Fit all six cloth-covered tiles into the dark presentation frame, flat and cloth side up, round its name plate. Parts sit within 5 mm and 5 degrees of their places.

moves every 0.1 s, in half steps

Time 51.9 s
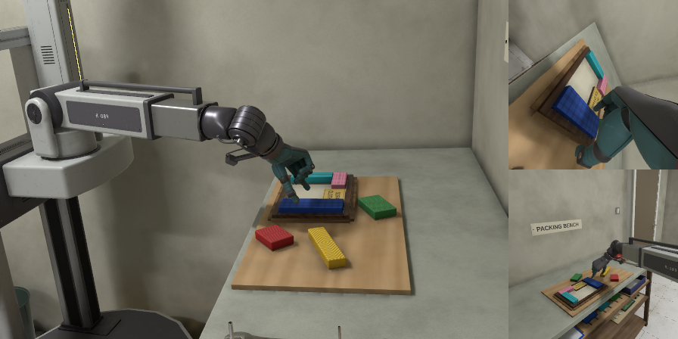C519 R517627562540589479541503591043t515505622i515590622m506536587r492531578l482532570e467578559

R470500449503536503500
R470500449503536503500
R469500448501536502500
R469500451501536502500
R469500451503536503500
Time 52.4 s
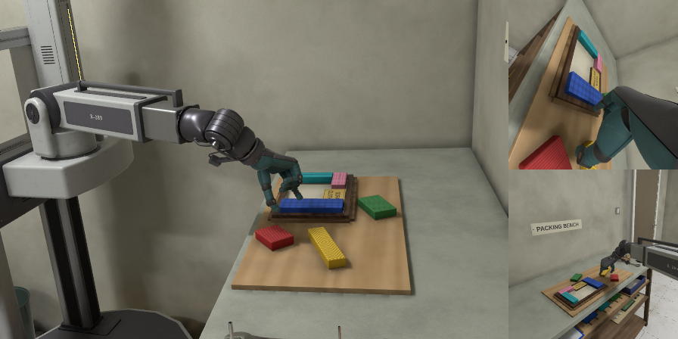C519 R509626549530591470568502573043t515505622i515590622m506536587r492531578l482532570e457578556

R470502449504536502500
R470504449503536500500
R471508451501534502500
R478516461501528502500
R487528479501516502500
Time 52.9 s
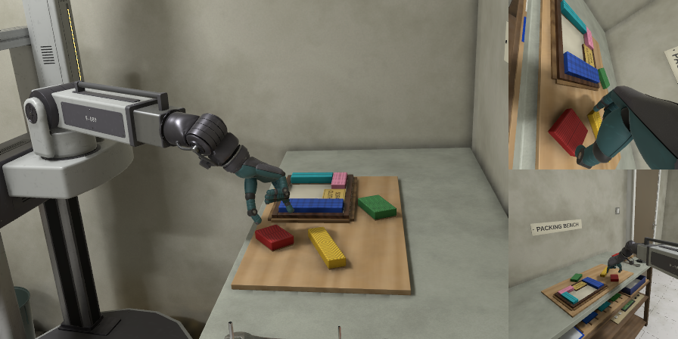C519 R501628537519592466587501550043t515505622i515590622m506536587r492531578l482532570e449579553

R495528491
hold
hold
hold
hold
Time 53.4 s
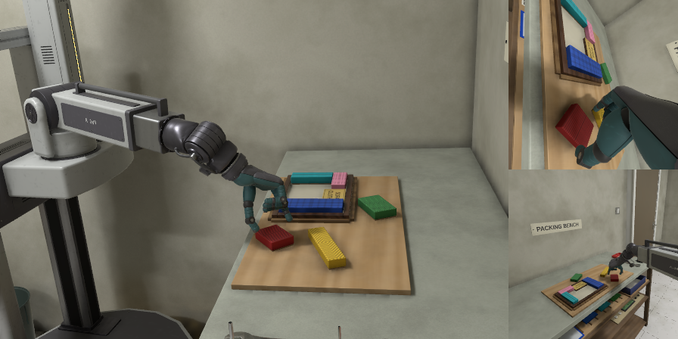C519 R500632535518592465588501548043t515505622i515590622m506536587r492531578l482532570e449582552

R503516500
R503530500
R502534499
R502528499
R500520500
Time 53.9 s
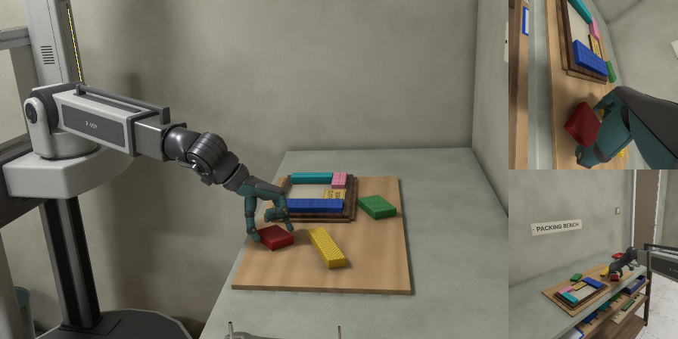C519 R500638536518592465588501548043t515505622i515590622m506536587r492531578l482532570e449587552

hold
hold
Rt500501500i500489501
Rt500504500i500486501
R502500499
Ri500497500
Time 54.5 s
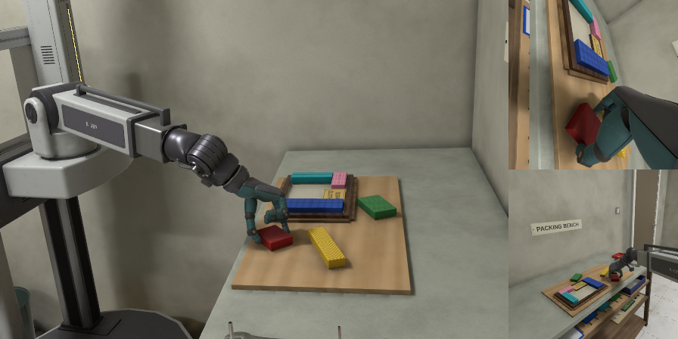C519 R500639536518592465588501548035t515508622i515579623m506536587r492531578l482532570e449588552

Rt500499500i500501500
Rt500505500i500492500m500500499r500500498l501500500
Rt501513499i501482499m500498496r500499496l501499496
Rt501521497i502475496
Rt501521497m500498496r500499496l501499496
Rt501525495i503473495m500498496r500499496l502499496
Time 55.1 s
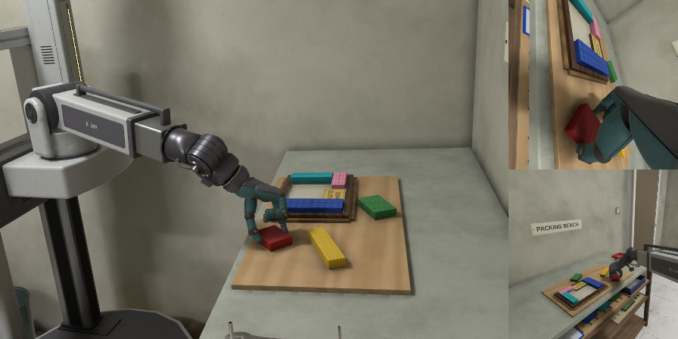C519 R500639536518592465588501548031t515510622i515576623m507534583r492530575l483531566e449588552

Rm500498496r500499496
Rm500499496r500499496l501500496
Rm500499496r500499496l501499496
Ri504472495m500499496r500499496
Rm500499496r500499496l500500497
Rm500499496r500499496
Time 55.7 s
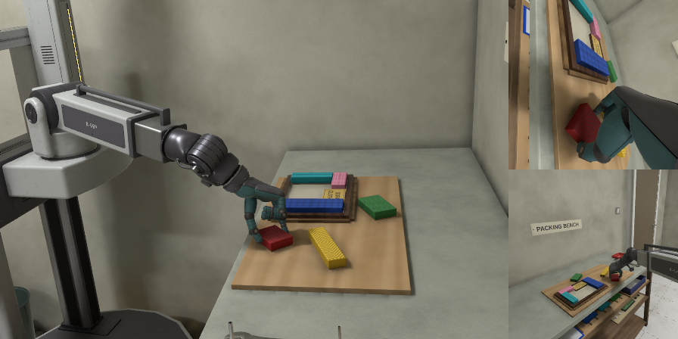C519 R500639536518592465588501548028t515511623i515577623m507532576r492529569l484530559e449588552

R502498499
R502484499m500500497r500500496l500501499
R501464502
R503442510500498500500
R510432521500494497500m500501498r500501498
